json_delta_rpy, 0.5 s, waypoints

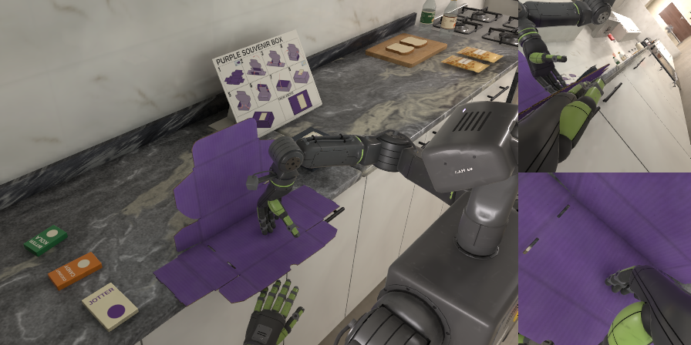R 464 -28 954, -48 2 -87, 87 -5 -48, 96, tips 15 -12 123, 21 106 124, 4 104 126, -12 107 121, -27 102 104. L 342 99 805, 25 -61 -75, -26 70 -66, 30, tips 55 -104 74, 27 -143 97, 4 -153 102, -18 -145 97, -39 -123 85. Base. Camera -127 659 1759, 57 -59 -57, -72 -70 0

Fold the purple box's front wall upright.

{"right": {"position": {"x": -1.8, "y": -0.2, "z": -5.6}, "rotation": {"roll": 0.1, "pitch": 1.3, "yaw": 0.1}, "thumb": {"thumb_x": 0.7, "thumb_y": -0.2, "thumb_z": 0.2}, "index": {"index_x": -0.1, "index_y": 0.4, "index_z": 0.5}, "middle": {"middle_x": 0.3, "middle_y": 9.5, "middle_z": -1.1}, "ring": {"ring_x": 0.1, "ring_y": -0.2, "ring_z": 0.0}, "little": {"little_x": -1.3, "little_y": 2.8, "little_z": -2.2}}, "left": {"position": {"x": 29.0, "y": -19.7, "z": 0.8}, "rotation": {"roll": -0.1, "pitch": 0.1, "yaw": 1.0}, "thumb": {"thumb_x": 0.0, "thumb_y": 0.0, "thumb_z": -0.1}, "index": {"index_x": 0.1, "index_y": -0.1, "index_z": -0.1}, "middle": {"middle_x": 0.0, "middle_y": -0.1, "middle_z": 0.1}, "ring": {"ring_x": 0.0, "ring_y": -0.4, "ring_z": 0.2}, "little": {"little_x": 0.0, "little_y": -0.1, "little_z": -0.1}}, "base": {"forward": -0.1, "left": 0.0, "turn_left": 0.0}}
